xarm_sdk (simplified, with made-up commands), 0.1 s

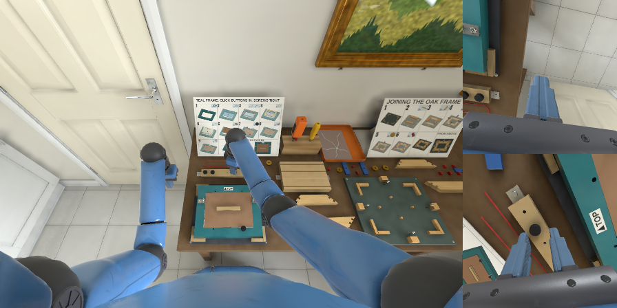R 579 -16 58, -1 0 -100, -94 33 1, 31. L 481 256 97, 0 0 -100, 0 100 0, 0. Base. Head 0 55. Camera 103 0 856, 57 0 -82, 0 -100 0
right.set_servo_cartesian([579.3, -16.3, 57.6, 179.7, -0.1, -109.5])
right.set_gripper_position(276)
left.set_servo_cartesian([481.0, 256.0, 96.8, 179.8, 0.2, -179.9])
left.set_gripper_position(0)
base.move(0.0, 0.0, 0.0)
head.move(-0.1, 55.0)

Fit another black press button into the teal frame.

right.set_servo_cartesian([587.4, -15.2, 41.3, 180.1, 0.2, -109.5])
left.set_servo_cartesian([480.7, 256.0, 96.9, 179.9, 0.2, -179.9])
base.move(-0.1, 0.1, 0.0)
head.move(-0.2, 55.0)
